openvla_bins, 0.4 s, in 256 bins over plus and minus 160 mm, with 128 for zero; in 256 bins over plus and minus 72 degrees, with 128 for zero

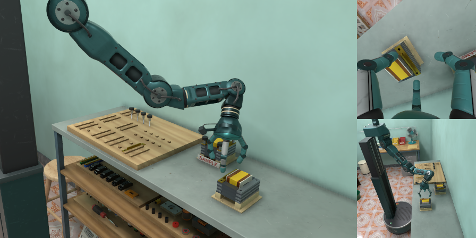R 159 143 1164, -4 93 36, 24 -34 91, 90, tips 0 -54 152, 46 26 152, -46 27 152. Base. Camera 665, 5 -93 -36

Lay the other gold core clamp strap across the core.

130 126 129 128 129 128 158 128 126 128 130 129 128 127 128 128 128 128 128
